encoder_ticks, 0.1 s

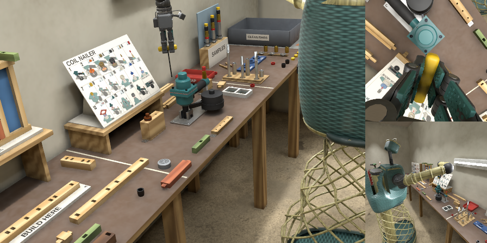R joints 112 41 75 100 106 87 -144, 757 -161 344, 0 0 -100, -34 94 0, 17. Torso joints 655. Base. Camera 13 1521 845, 35 -84 -42, -93 -35 -9
3322,2517,2900,3181,3256,3038,407,17,655,0,0,2048

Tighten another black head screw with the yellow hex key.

3296,2520,2906,3186,3234,3029,242,0,655,0,0,2048
